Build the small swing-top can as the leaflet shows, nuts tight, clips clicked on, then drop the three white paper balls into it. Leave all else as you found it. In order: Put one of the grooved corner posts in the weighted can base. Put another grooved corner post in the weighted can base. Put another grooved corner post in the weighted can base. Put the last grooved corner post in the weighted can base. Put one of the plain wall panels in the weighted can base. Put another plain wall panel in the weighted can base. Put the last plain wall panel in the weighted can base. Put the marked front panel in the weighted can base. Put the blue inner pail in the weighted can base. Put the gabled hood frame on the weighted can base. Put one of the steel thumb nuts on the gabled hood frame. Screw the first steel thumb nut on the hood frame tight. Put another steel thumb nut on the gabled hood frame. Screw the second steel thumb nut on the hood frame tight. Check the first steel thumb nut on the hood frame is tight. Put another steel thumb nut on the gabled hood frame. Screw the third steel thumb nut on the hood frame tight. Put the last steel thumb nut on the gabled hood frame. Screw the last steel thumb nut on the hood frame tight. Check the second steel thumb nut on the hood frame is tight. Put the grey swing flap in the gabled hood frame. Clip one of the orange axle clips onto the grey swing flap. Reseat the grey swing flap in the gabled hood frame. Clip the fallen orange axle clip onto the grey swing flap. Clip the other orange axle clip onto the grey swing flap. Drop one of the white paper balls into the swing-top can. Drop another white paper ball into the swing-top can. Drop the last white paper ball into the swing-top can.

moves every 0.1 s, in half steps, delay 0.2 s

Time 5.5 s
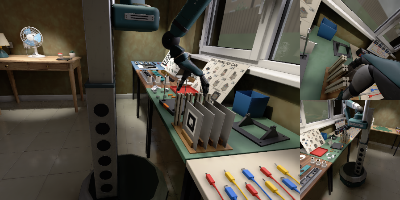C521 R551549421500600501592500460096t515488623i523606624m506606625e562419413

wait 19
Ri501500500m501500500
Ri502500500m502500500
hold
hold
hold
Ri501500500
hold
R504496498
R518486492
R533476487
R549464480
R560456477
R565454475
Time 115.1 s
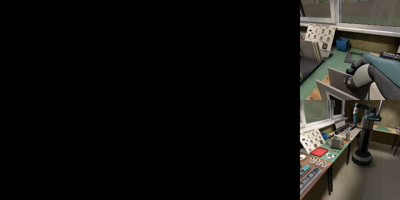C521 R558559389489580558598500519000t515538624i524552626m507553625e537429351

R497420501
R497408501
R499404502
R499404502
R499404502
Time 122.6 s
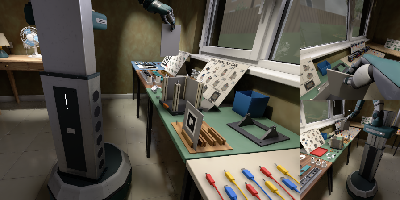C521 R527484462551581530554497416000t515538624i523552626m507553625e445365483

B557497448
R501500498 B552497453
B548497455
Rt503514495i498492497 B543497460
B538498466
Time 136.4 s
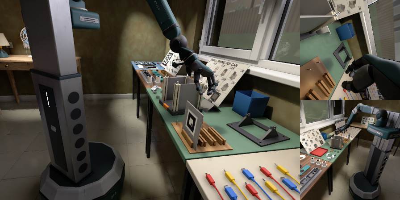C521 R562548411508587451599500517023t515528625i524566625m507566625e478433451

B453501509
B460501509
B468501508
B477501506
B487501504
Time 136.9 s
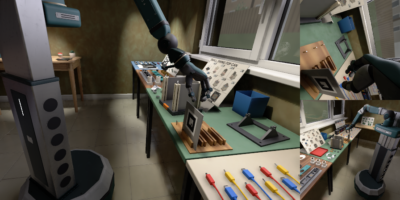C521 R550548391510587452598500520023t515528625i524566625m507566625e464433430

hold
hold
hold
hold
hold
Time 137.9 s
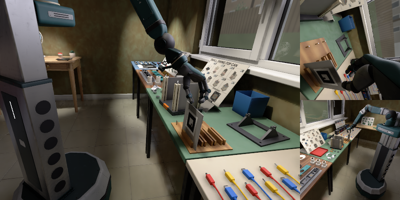C521 R547548388510587452598500521023t515528625i524566625m507566625e461433425

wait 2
R500504500
R501528505503502499500
R502552508506504501500
R501554505
R501540503
R499520502
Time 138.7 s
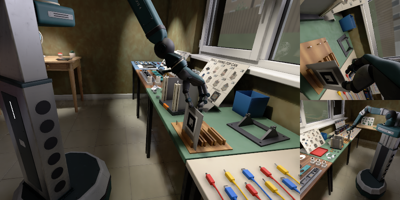C521 R547554389509588453598500519023t515528625i524566625m507566625e462438425

hold
hold
Rt500506500i500495500m500496500
hold
Rt500506500i500495500m500496500
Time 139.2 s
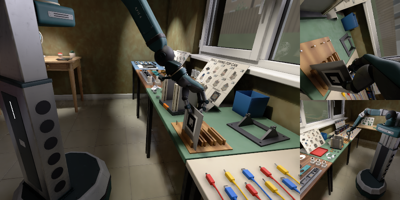C521 R547559389509588454598500519022t515528625i524565625m507566625e462444425

Rt500505500i500494500m500495500
Rt500505500i500494500
Rt500505500i500494500m500495500
Rt500505500i500494500m500495500
Rt500500499i500494499m500495500
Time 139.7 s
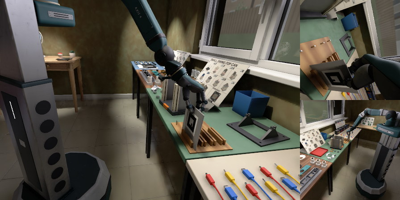C521 R547559389509588454598500519006t515536625i524557626m507559625e462443425

Rt500500499i499496499m500495500
Rt500504499i499498499m499500500
Rt501511498i499497499m499499499
Rt501516496i499495499m499497498
Rt502517495i498493498m500494497
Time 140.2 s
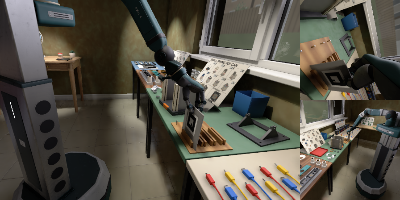C521 R547559389509588454598500519002t515537625i524553626m506554625e462443425

R501498498i498492497
R501486498t501515495
R500472500i498492497
R500456500
R499444502
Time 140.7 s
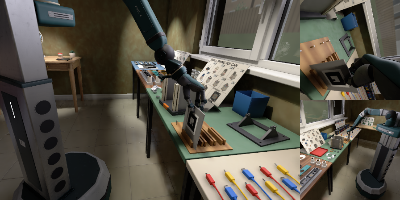C521 R547558389509588454598500519000t515539625i525553626m507554625e462442425

R491438508
R480438518500498500500
R465438537500496500500
R449440552500496500500
R442440556501496498500
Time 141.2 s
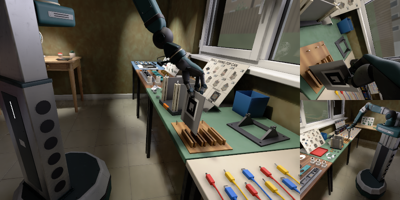C521 R545542392510588454598499520000t515539625i525553626m507554625e461427426

R442442556501496498500
R442442556502494501500
R441442558502494501500
R441442558500494500500
R442442556500494500500
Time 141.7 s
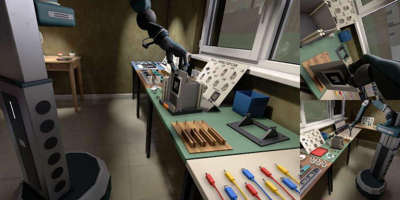C521 R531527406513588455597498524000t515539625i525553626m507554625e454403433

R442442556502494501500
R445444556502492501500
R455456546500494500500
R468468532500496500500
R483484518
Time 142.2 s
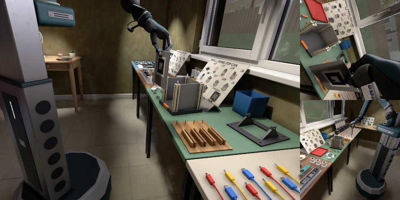C521 R514510423517588456595497531000t515539625i525553626m507554625e443384441

hold
hold
R502498501500500500500
R500498500 B500500501
B507500501
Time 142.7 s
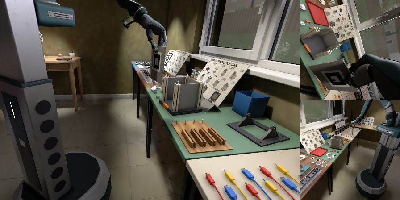C521 R511507426518588457595497532000t515539625i525553626m507554625e439380444

B520500500
B534500493
B546499486
B554498486
R501500498 B558498488
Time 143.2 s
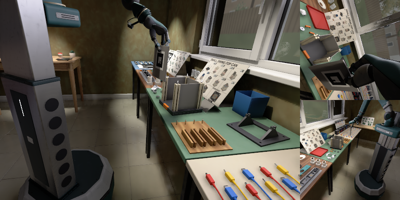C521 R514507436519588457594496535000t515539625i525553626m507554625e442380453

B560497491
B557497492
B551497495
B541497497
B528497499
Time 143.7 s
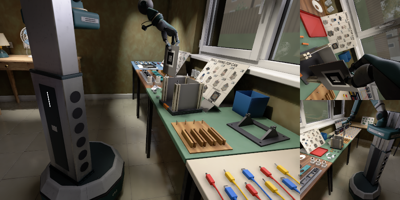C521 R529507461518588457594497533000t515539625i525553626m507554625e457380479

B514498501
hold
hold
hold
hold
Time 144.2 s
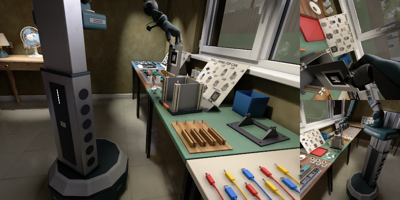C521 R535507471518588456595497532000t515539625i525553626m507554625e464380489

hold
hold
B500500500
hold
hold
